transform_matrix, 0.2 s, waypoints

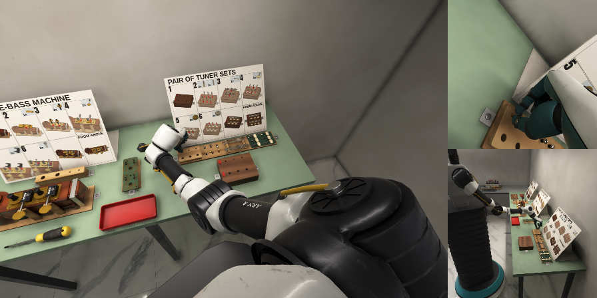R 608 -250 41, -8 -19 -98, 92 -39 0, 0, tips 15 37 124, 16 54 125, 6 43 73, -10 40 65, -21 39 58. Base. Head -38 52. Camera 52 -50 747, 49 -38 -78, -62 -79 0
matrix: 0.379 0.922 -0.082 0.608 0.901 -0.388 -0.192 -0.250 -0.209 -0.001 -0.978 0.041; gripper: 0.000; thumb: 0.015 0.037 0.124; index: 0.016 0.054 0.125; middle: 0.006 0.043 0.073; ring: -0.010 0.040 0.065; little: -0.021 0.039 0.058
base: 0.000 0.000 0.000
head: -0.666 0.899

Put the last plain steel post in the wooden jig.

matrix: 0.379 0.922 -0.082 0.605 0.901 -0.388 -0.193 -0.252 -0.209 0.000 -0.978 0.065; thumb: 0.016 0.044 0.123; index: 0.018 0.047 0.124; middle: 0.006 0.043 0.070; ring: -0.010 0.040 0.062; little: -0.020 0.039 0.056
